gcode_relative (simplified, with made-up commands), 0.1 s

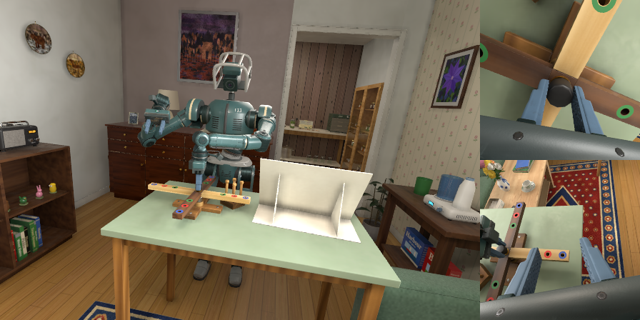R 463 -266 1092, 74 19 -64, 25 -97 0, 52. L 533 -17 886, 0 1 -100, 98 19 0, 31. Base. Camera 1491 283 1264, -96 -13 -24, -16 98 9

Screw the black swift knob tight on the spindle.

T2 G91 G1 X0.0 Y0.0 Z0.0 A0.0 B0.0 C-11.1 S0.4
